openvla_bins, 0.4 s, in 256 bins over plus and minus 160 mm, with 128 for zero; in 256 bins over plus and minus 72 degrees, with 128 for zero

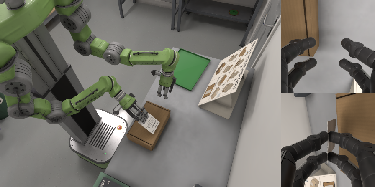R 12 125 1035, 71 69 16, -39 19 90, 0, tips 18 -6 146, 18 6 145, -18 5 146, -18 -7 146. L 141 -5 1133, 2 66 75, 48 -67 57, 37, tips 19 26 147, 18 -26 147, -18 -26 147, -18 27 146. Base. Camera 1900, -9 -55 -83

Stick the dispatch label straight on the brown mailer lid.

130 119 135 128 128 128 0 128 128 128 128 128 128 128 128 128 128 128 128 128 128 128 128 128 128 74 128 128 128 128 128 128 128 128 128 128 128 128 128 128 128
